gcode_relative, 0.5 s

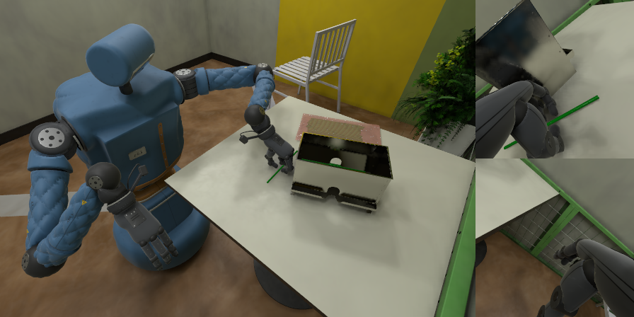R 557 -207 39, 0 0 -100, 100 0 0, 96, tips 17 -13 122, 29 106 123, 6 107 125, -18 107 121. L 628 264 -1, 7 1 -100, -98 -19 -7, 6, tips 17 -31 107, 25 -62 109, 6 -44 75, -13 -40 66. Camera 946 -287 631, -51 53 -68, 74 67 -3

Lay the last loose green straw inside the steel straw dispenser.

T2 G91 G1 X0.0 Y0.0 Z0.0 A0.0 B0.0 C0.0 S0.2
T2 M100 (thumb) 0.2 -6.9 0.2
T2 M100 (index) -1.7 9.4 0.1
